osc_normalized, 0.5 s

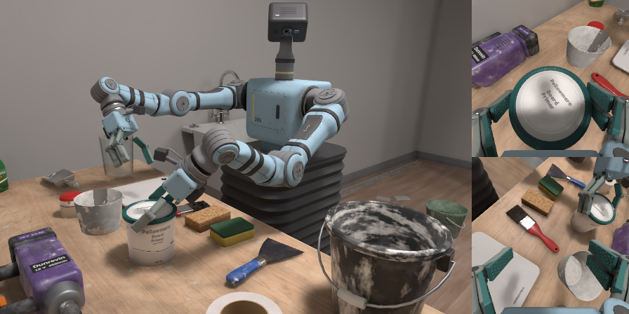R 546 -36 147, -9 59 -80, 84 48 26, 120. L 630 173 97, 48 -52 -71, -73 -68 1, 115. Camera 946 841 435, -62 -73 -28, -76 65 1

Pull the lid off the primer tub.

[-0.014, 0.112, 0.082, 0.075, 0.064, -0.109, -1.00, -0.062, -0.047, 0.215, -0.010, -0.018, -0.025, -0.58]
